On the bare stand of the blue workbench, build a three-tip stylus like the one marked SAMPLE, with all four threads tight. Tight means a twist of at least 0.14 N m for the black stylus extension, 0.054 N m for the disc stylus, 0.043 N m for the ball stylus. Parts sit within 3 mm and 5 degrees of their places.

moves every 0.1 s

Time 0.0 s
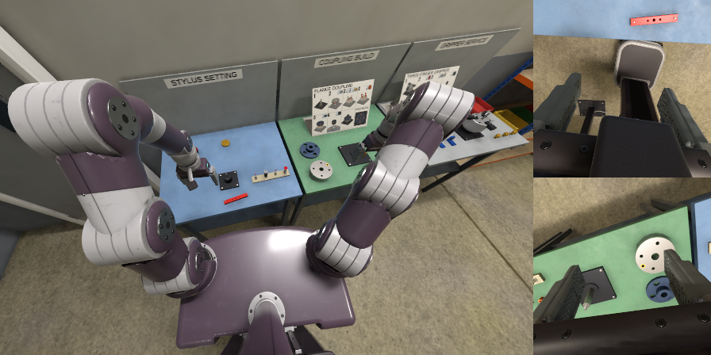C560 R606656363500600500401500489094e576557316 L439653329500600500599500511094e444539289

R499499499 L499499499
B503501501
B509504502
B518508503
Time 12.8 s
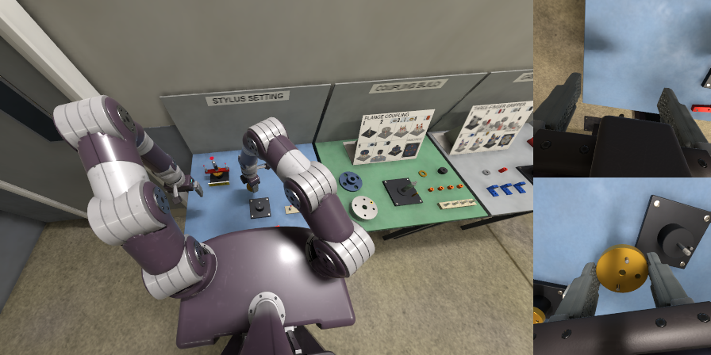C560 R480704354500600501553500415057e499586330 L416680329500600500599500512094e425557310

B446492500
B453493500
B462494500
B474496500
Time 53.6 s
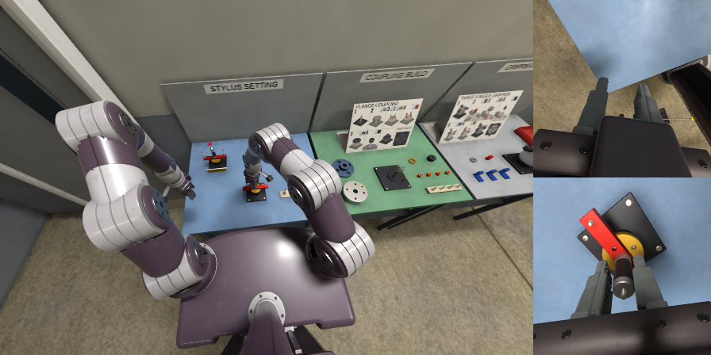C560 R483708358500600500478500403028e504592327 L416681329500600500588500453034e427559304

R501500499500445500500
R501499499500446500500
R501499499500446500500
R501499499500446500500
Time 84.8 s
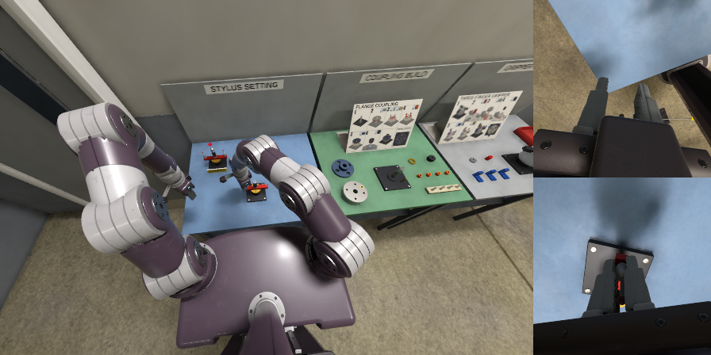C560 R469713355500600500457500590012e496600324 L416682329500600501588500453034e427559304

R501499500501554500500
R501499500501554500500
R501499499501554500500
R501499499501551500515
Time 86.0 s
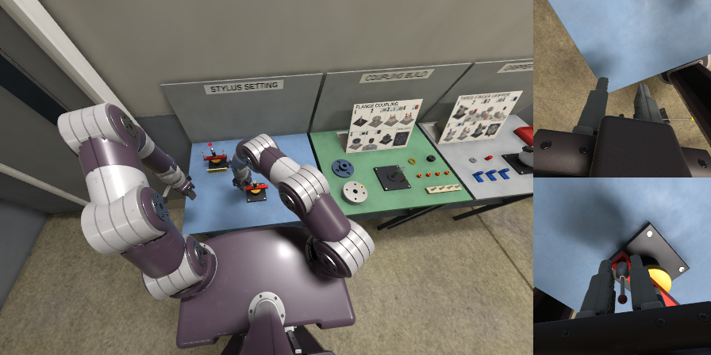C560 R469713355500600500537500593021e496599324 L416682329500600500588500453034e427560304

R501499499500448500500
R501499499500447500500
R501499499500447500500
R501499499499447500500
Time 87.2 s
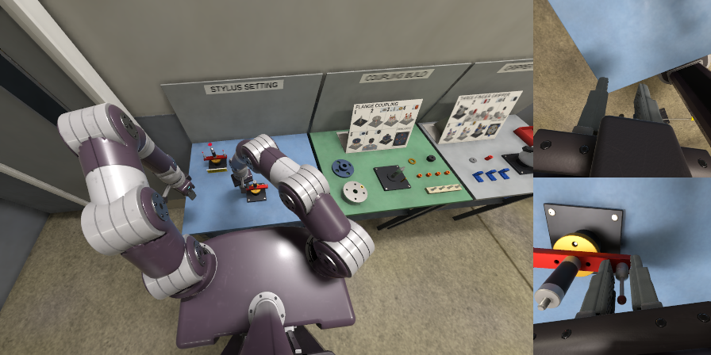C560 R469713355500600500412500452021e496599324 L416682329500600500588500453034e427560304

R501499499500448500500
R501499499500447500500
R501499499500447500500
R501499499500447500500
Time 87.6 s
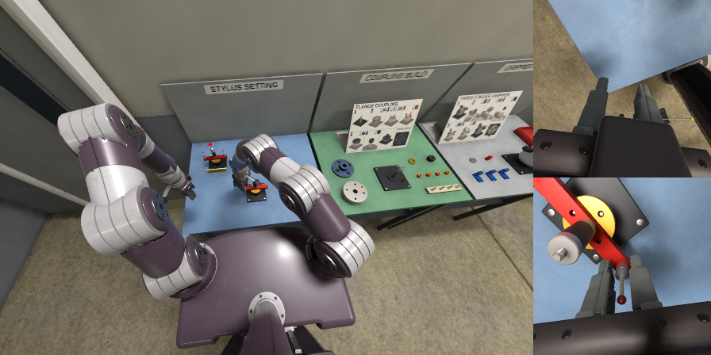C560 R469713355500600500474500403021e496599324 L416682329500600500588500453034e427560304

R501499499500447500500
R501499499500447500500
R501499499500447500500
R501499499500447500500
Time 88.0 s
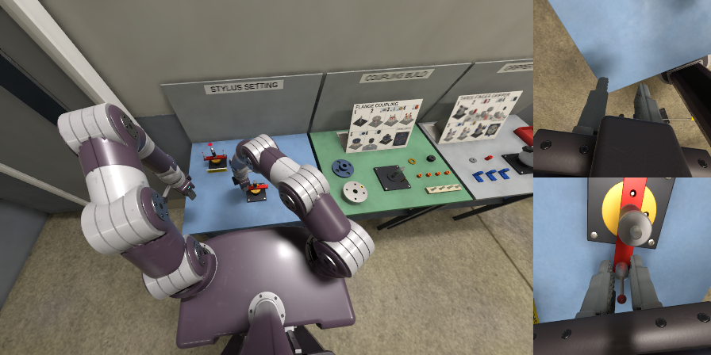C560 R469713355500600500552500415021e496600324 L416682329500600500588500453034e427560304

R501499499500447500500
R501499499500447500500
R501499499500447500500
R502499499500447500500
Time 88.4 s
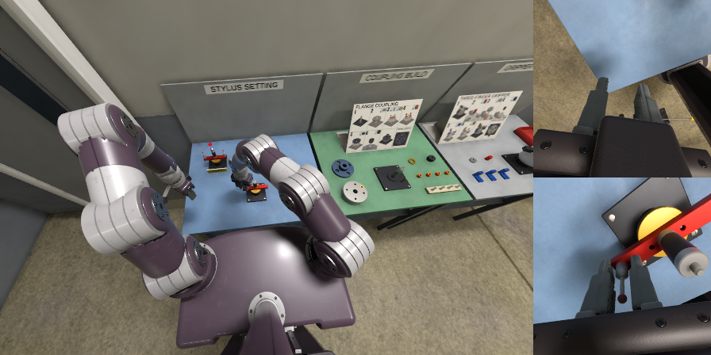C560 R469713355500600500598500480021e496600324 L416682329500600500588500453034e427560304

R502499499500447500500
R501499500499451500500
R501499500499470501500
R501499499500490501500
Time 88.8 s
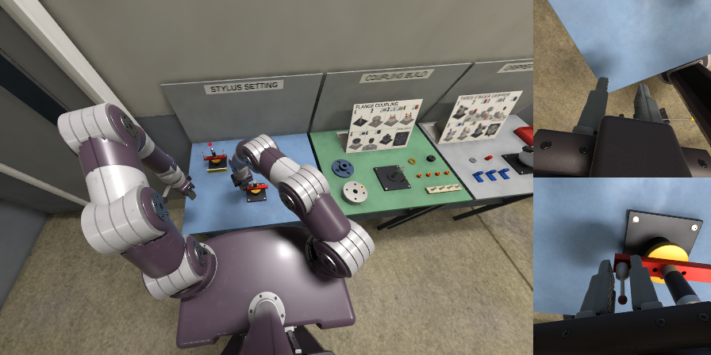C560 R469713356500600500589500545021e496600324 L416682329500600500588500453034e427560304

hold
hold
R501499499500500500478
hold
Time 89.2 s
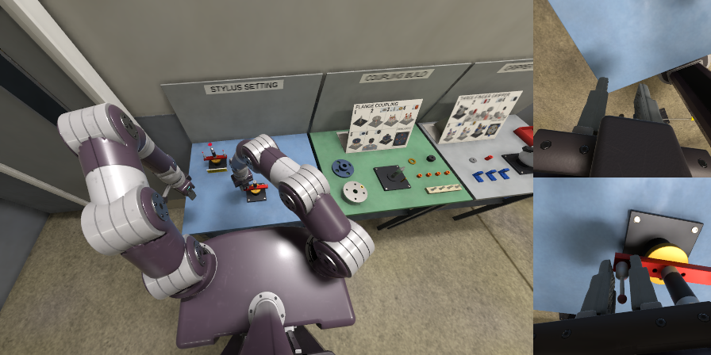C560 R469713355500600500588500547013e496600324 L416682329500600500588500453034e427560304

hold
hold
R501499499500504500500
R501499499500524500500
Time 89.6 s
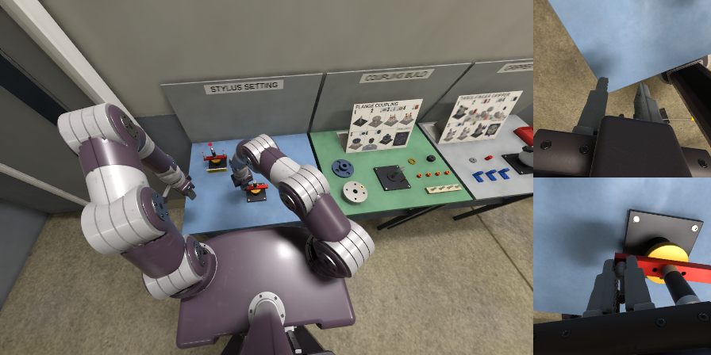C560 R469713355500600500592500539013e496600324 L416682329500600500588500453034e427560304

R501499499501544500500
R501499499501552500500
R501499499500554500500
R501499499500554500500
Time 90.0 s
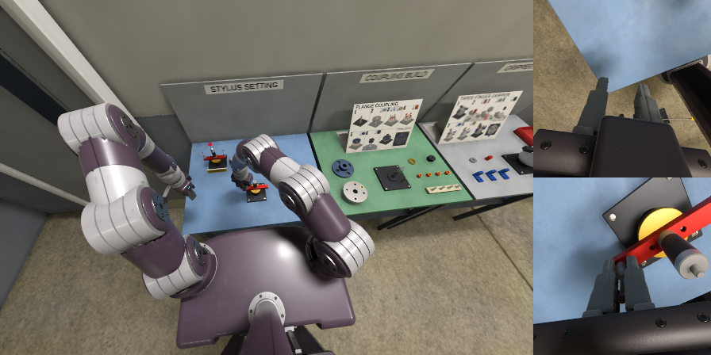C560 R469713355500600500592500462013e496599324 L416682329500600500588500453034e427560304

R501499499500555500500
R502499499500554500500
R502499499500554499500
R502499499500554499500
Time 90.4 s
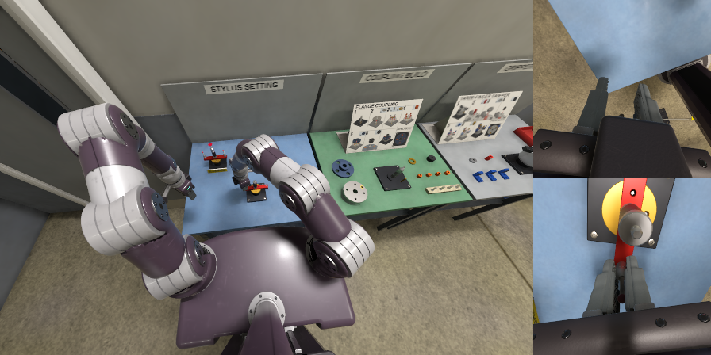C560 R469713355500600500533500406013e496600324 L416682329500600500588500453034e427560304

R502499499500555500500
R502499499500554500500
R502499499500554499500
R502499499500554500500
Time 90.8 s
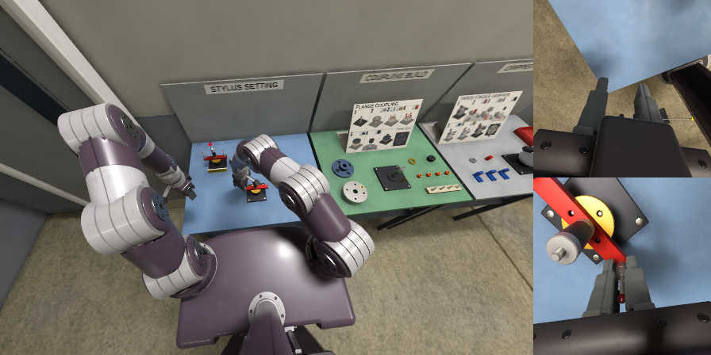C560 R469713355500600500453500412013e496600324 L416682329500600500588500453034e427560304

R502499498501555500500
R502499498500555499500
R502499498500554500500
R502499498500554500500
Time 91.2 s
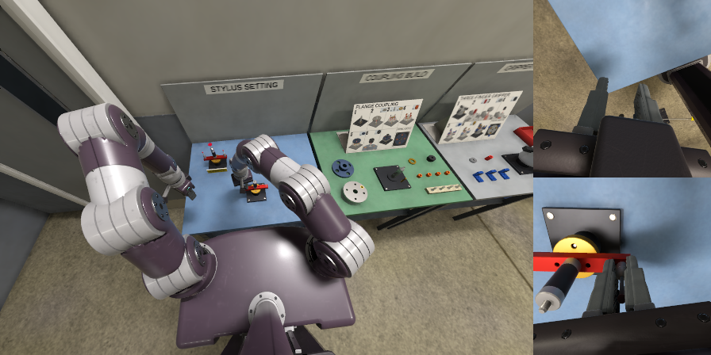C560 R469713355500600500403500477013e496600323 L416682329500600500588500453034e427560303

R501499498500554500500
R501499498500554500500
R501499498500554500500
R501499498500554500500
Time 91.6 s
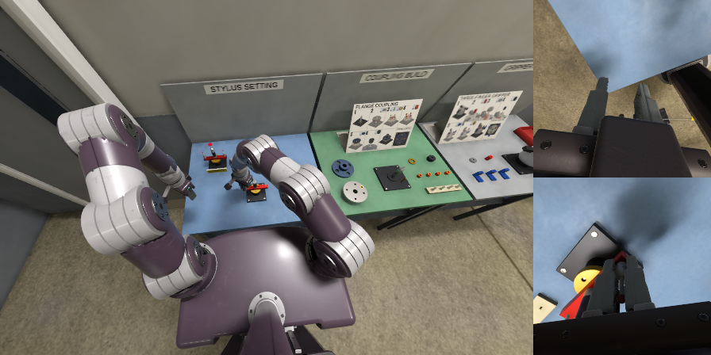C560 R469713355500600500417500557013e496600323 L416682329500600500588500453034e427560303

R501499498500554500500
R501499498500555500500
R501499498500554500500
R501499498500553499500
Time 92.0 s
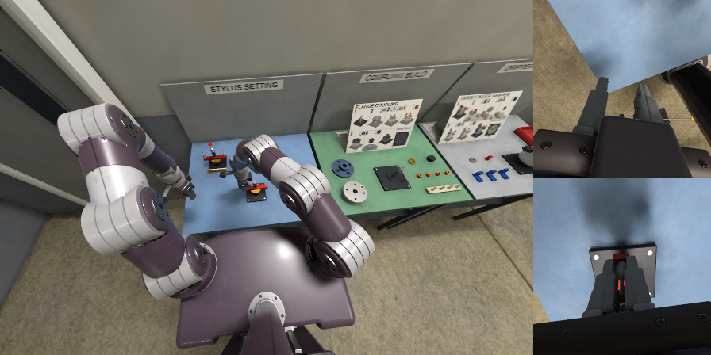C560 R469713355500600500487500599013e496600324 L416682329500600500588500453034e427560304

R501499499500553499500
R501499499500554500500
R501499499501551500514
R501499499501532500509
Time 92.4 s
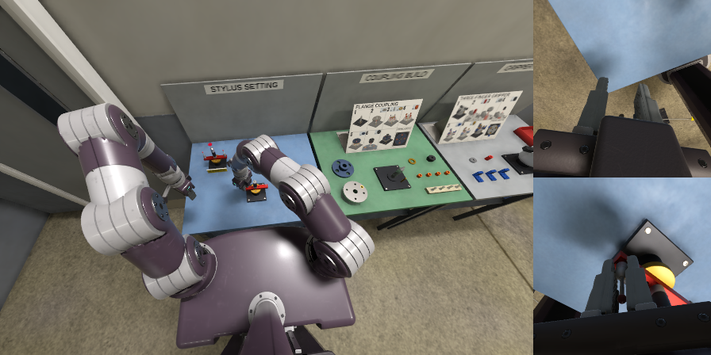C560 R469713355500600500559500580027e496600324 L416682329500600500588500453034e427560304

hold
R501499499500501500500
R501499499500496500500
R501499499500476500500
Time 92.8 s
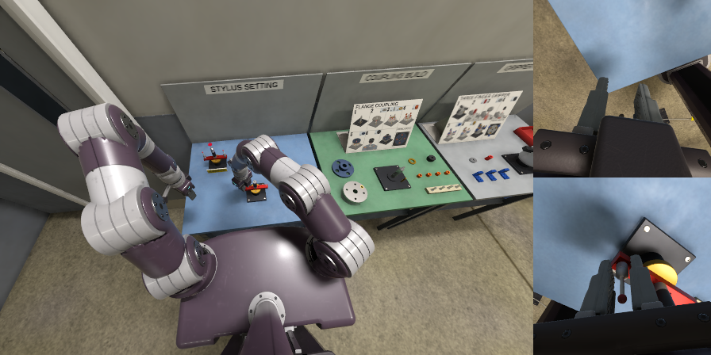C560 R469713355500600500556500583022e496600324 L416682329500600500588500453034e427560304

R501499499500456500500
R501499499500447500500
R501499499500446500500
R501499499499446500500
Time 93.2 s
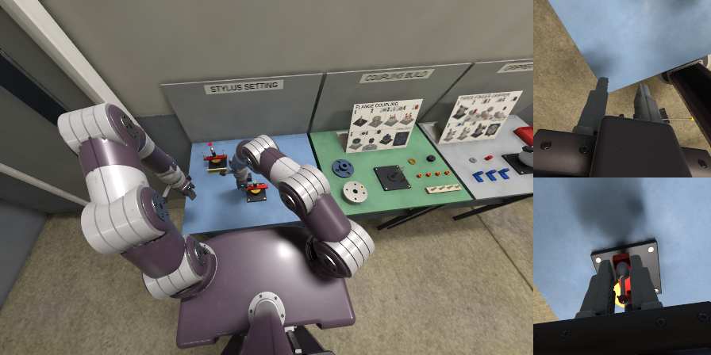C560 R469713355500600501480499598022e496600323 L416682329500600500588500453034e427560304

R501499499499446500500
R501499500500446500500
R501499499500446500500
R501499499499446500500
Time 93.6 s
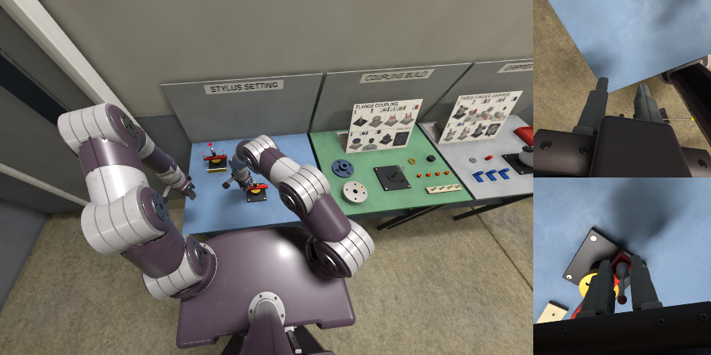C560 R469713355500600500414500550022e496600323 L416682329500600500588500453034e427560304

R501499499499446500500
R501499499500446501500
R501499499500446501500
R502499499500446500500
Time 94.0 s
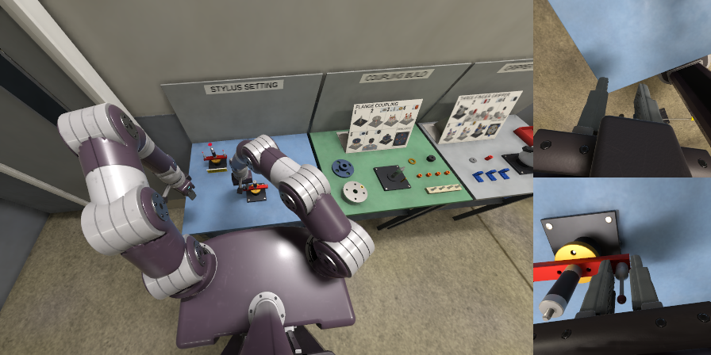C560 R469713355500600500405500470022e496600324 L416682329500600500588500453034e427560304

R502499499500446500500
R501499499500446500500
R501499499500446500500
R501499499500446500500
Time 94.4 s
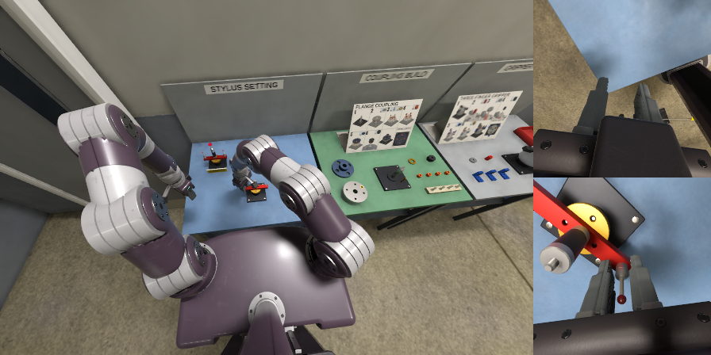C560 R469713355500600500459500409022e496600324 L416682329500600500588500453034e427560304

R501499499500446500500
R501499499500446500500
R501499499500446500500
R501499499500446500500
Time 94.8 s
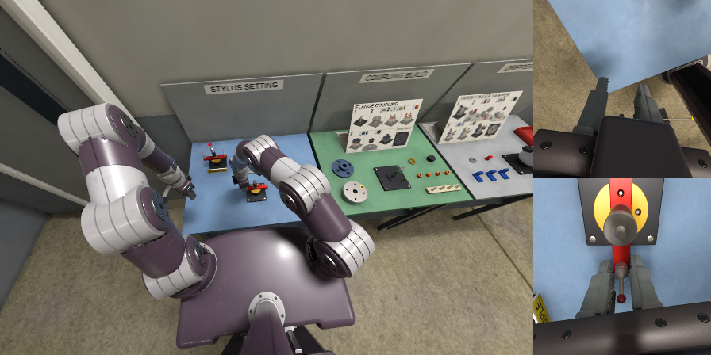C560 R469713355500600500540500408022e496600324 L416682329500600500588500453034e427560304

R501499499500446500500
R501499500500446500500
R501499500500446500500
R501499499500446500500
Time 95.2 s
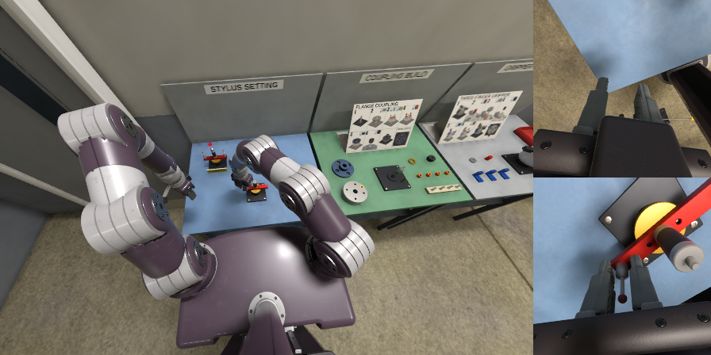C560 R469713355500600500595500469022e496600324 L416682329500600500588500453034e427560304

R501499499500447500500
R501499499500446500500
R501499499500449501500
R502499499500470501500
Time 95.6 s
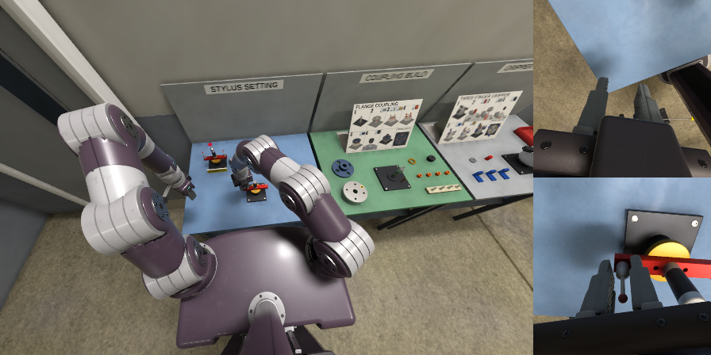C560 R469713355500600500590500543022e496600323 L416682329500600500588500453034e427560304

R502499499500490500500
hold
hold
R501499499500501500478
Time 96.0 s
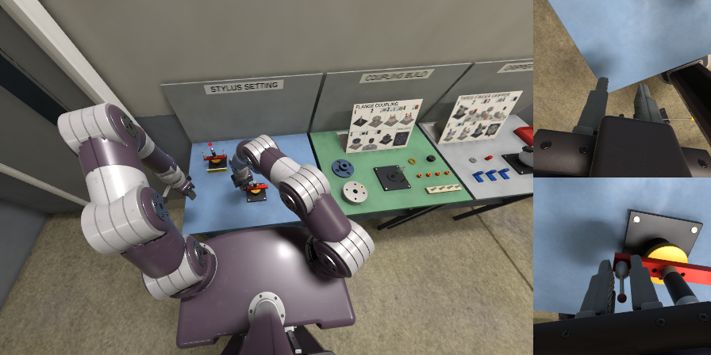C560 R469713355500600500589500546021e496600323 L416682329500600500588500453034e427560304

hold
hold
hold
R501499499500504500500
R501499499500523500500
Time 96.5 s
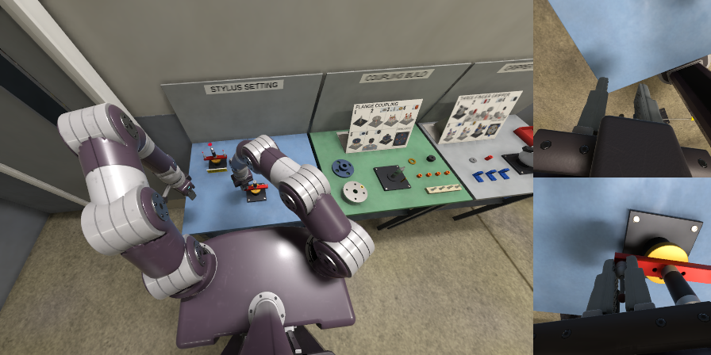C560 R469713355500600500590500544013e496600323 L416682329500600500588500453034e427560304

R501499499500544500500
R501499500501552500500
R501499500501554500500
R501499500500555500500
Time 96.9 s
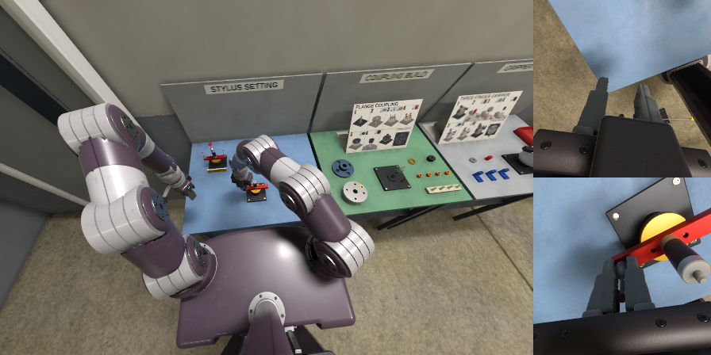C560 R469713355500600500596500472013e496600324 L416682329500600501588500453034e427560304

R501499500500555500500
R502499499501554500500
R502499499501553500500
R502499499500554500500
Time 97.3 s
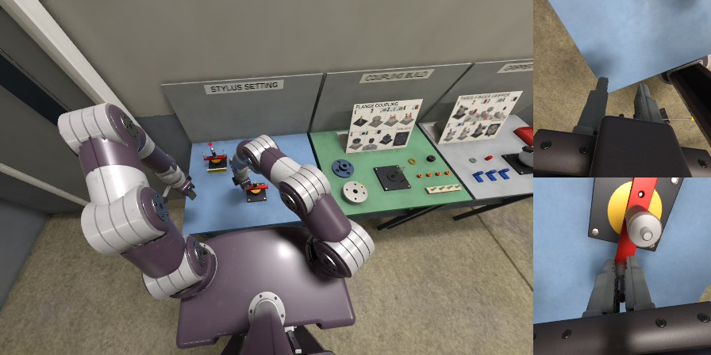C560 R469713355500600500543500410013e497600323 L416682329500600500588500453034e427560304

R502499499500554500500
R502499499500554499500
R502499499500555499500
R502499499500555500500
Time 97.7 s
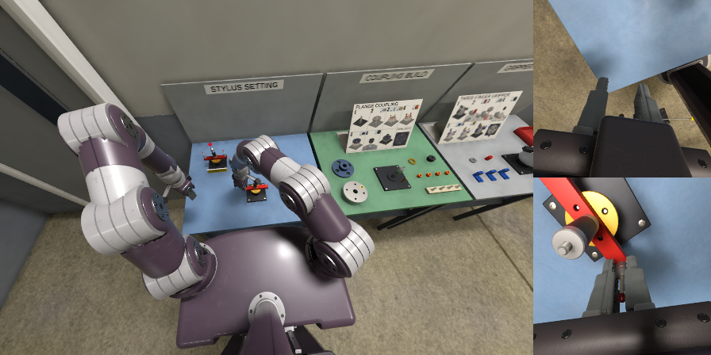C560 R469713355500600500462500408013e496600323 L416682329500600500588500453034e427560304

R502499498500554500500
R502499498500553500500
R502499498500554500500
R502499498500555499500
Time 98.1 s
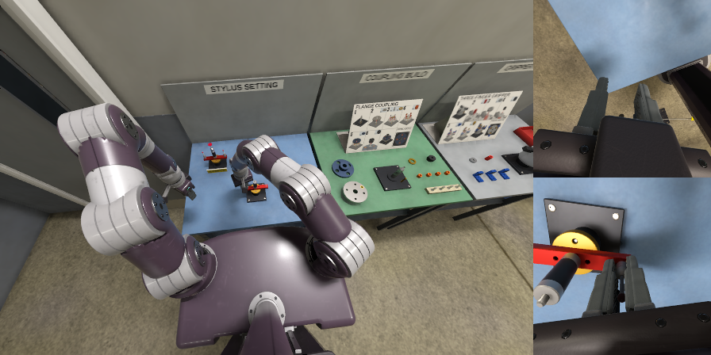C560 R469713355500600500405500467013e497600323 L416682329500600500588500453034e427560303

R502499498500554499500
R501499498500554500500
R501499498500554500500
R501499498500554500500
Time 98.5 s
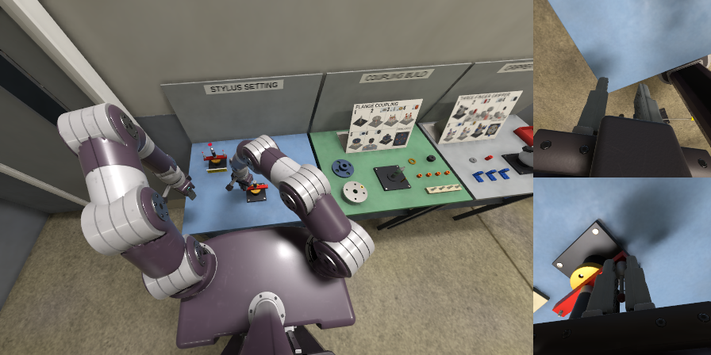C560 R469713355500600500412500548013e496600323 L416682329500600500588500453034e427560303

R501499498500554500500
R501499498500554499500
R501499498500554499500
R501499498501554500500
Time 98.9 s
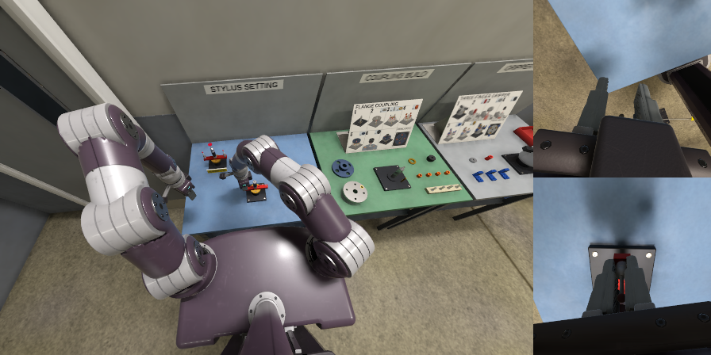C560 R469713355500600500477500597013e496600323 L416682329500600500588500453034e427560304

R501499499501554500500
R500499499500555500500
R500499499500550500514
R501499499500530500509
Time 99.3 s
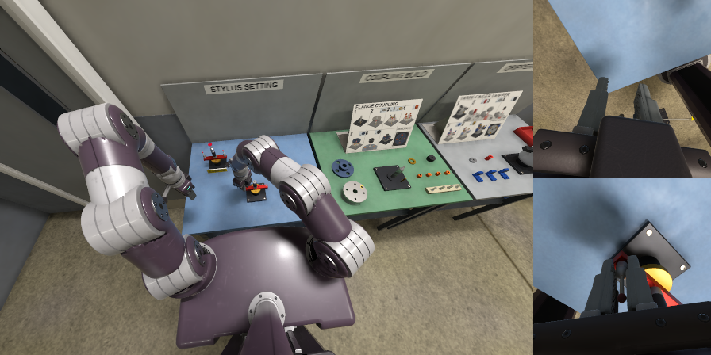C560 R469713355500600500555500583027e496600324 L416682329500600501588500453034e427560304

R501499499500510500500
hold
R501499499501496500500
R501499499500476500500
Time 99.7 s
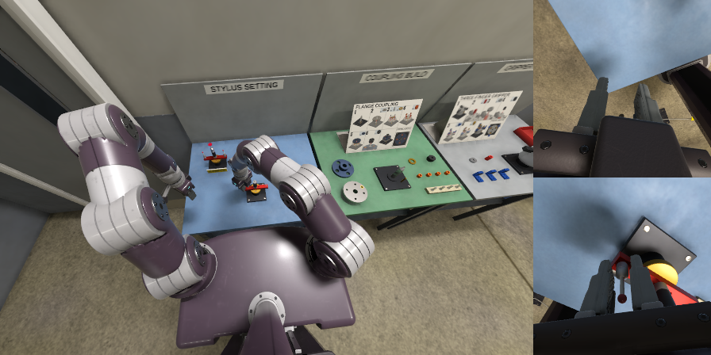C560 R469713355500600500561500579022e496600323 L416682329500600500588500453034e427560304

R501499499500456500500
R501499499500447500500
R501499499500446500500
R501499499500446500500
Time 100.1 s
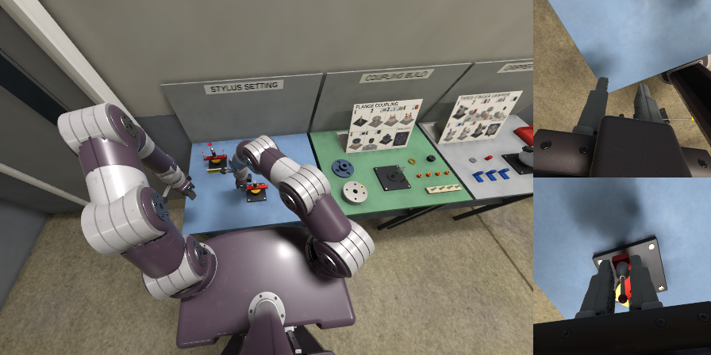C560 R469713355500600500490500600022e496600323 L416682329500600500588500453034e427560304

R501499499499446500500
R501499499499446500500
R502499499500446501500
R502499499500445501500
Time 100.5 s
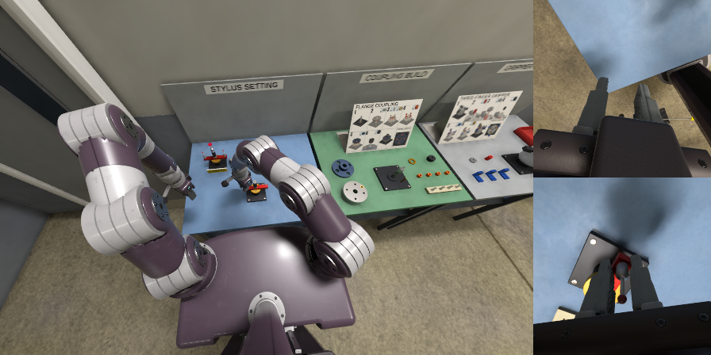C560 R469713355500600500420500560022e496600323 L416682329500600500588500453034e427560304

R501499499500446500500
R501499499500447500500
R501499499500446500500e498499503 Le500501500
R501499499500445500500
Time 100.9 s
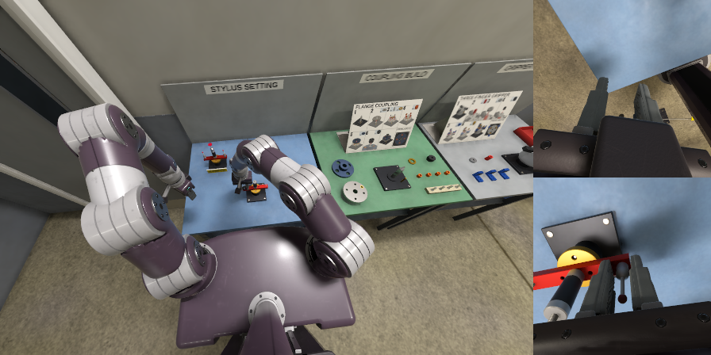C560 R469713355500600501402500480022e496599324 L416682329500600500588500453034e427560304

R501499499500446500500
R501499500500447500500
R501499500500447500500
R501499499500446500500
